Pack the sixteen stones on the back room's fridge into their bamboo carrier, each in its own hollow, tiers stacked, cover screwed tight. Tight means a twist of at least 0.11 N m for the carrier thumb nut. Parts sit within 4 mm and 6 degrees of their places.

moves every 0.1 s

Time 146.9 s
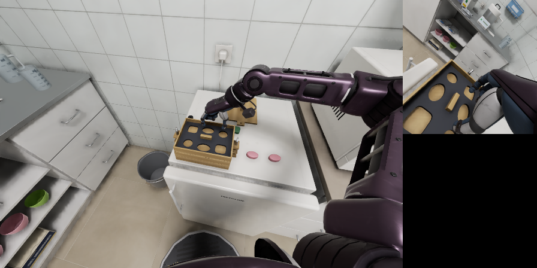C550 R513591338499600500402499522038t512505604i513574605m506536562r491534555l482533549e592541298

R558509499l500499501
R557517496
R554523492500499499500
R548529487
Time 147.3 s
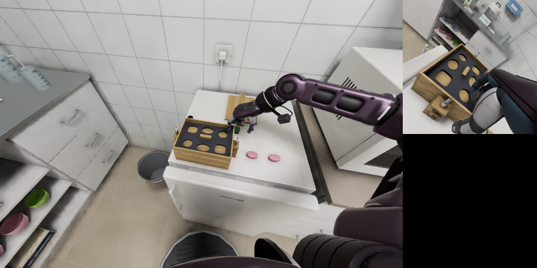C550 R536597336499600500402499521038t512504604i513574605m506536562r491534555l482532550e603547285

R541534482
R531534481
R520528482
R509518487
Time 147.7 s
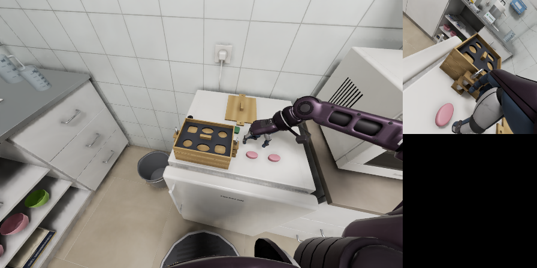C550 R549610330500600500402500521038t512504604i513574605m506536562r491534555l482532550e609552274

R503508494
hold
hold
hold
hold
